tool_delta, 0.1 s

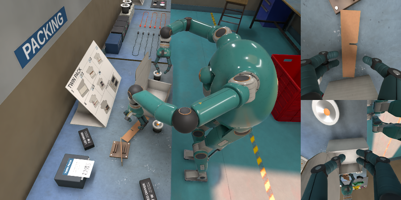R 115 765 1041, -3 90 -44, 96 -10 -27, 26, tips 0 -22 145, 12 21 147, -12 21 147. L -38 861 681, -1 100 0, -83 -1 56, 54, tips 0 36 136, 12 -35 135, -12 -34 135. Base. Camera 901, 4 70 71, 100 -5 0

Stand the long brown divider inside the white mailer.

R500500500500500500501t500500500i500500500m500500500 L500499505500500500501t500500498i500500499m500499500 B500500500
